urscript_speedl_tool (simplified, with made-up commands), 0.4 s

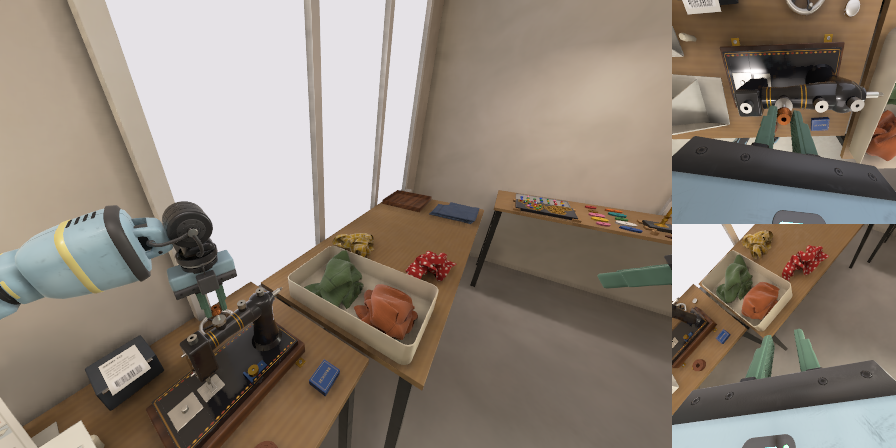R 415 216 254, -16 73 66, 97 1 23, 30. L -269 391 362, 0 100 -1, 78 0 63, 20. Base. Camera 1465, 0 45 89, 100 0 0

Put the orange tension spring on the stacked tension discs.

right: speedl(in_tool([0.000, 0.000, 0.000, 0.00, 0.00, 0.00]), a=5)
right: rq_move(186)
left: speedl(in_tool([0.001, -0.002, 0.049, 0.00, 0.00, 0.00]), a=5)
left: rq_move(224)
set_base([0.000, 0.000, 0.000])
